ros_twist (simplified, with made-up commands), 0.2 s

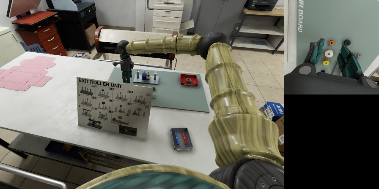R 870 -251 107, 0 -1 -100, 85 -53 0, 51. Base. Head -24 46. Camera 124 -32 726, 64 -29 -72, -41 -91 0

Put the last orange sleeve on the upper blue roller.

twist: {linear: {x: 0.003, y: 0.004, z: -0.123}, angular: {x: 0.00, y: 0.00, z: 0.00}}
gripper: {position: 0.051}
cmd_vel: {linear: {x: 0.000, y: 0.000}, angular: {z: 0.00}}
head: {pan: 0.00, tilt: 0.00}
